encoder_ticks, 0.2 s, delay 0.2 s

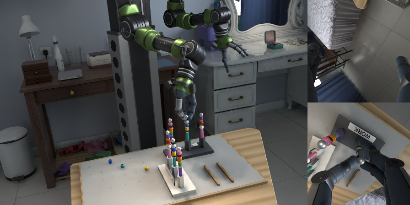R joints -5 21 63 -39 -80 -94, 604 -245 169, 0 2 -100, -24 97 2, 1, tips 0 -9 145, 12 8 147, -12 9 147. L joints 0 -18 119 -2 -100 -3, 438 224 246, 66 0 -76, -75 6 -65, 126, tips 0 75 145, 12 -74 147, -12 -74 147. Torso joints 820. Base. Camera 1452 -957 670, -77 52 -37, 59 81 -9
1995,2288,2769,1602,1142,982,1,0,-9,145,12,8,147,-12,9,147,2049,1842,3402,2026,912,2014,126,0,75,145,12,-74,147,-12,-74,147,820,0,0,2048

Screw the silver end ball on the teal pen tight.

2017,2453,2498,1733,861,1539,0,0,-4,143,12,4,145,-12,5,145,2049,1842,3403,2026,912,2014,126,0,75,145,12,-74,147,-12,-74,147,820,0,0,2048
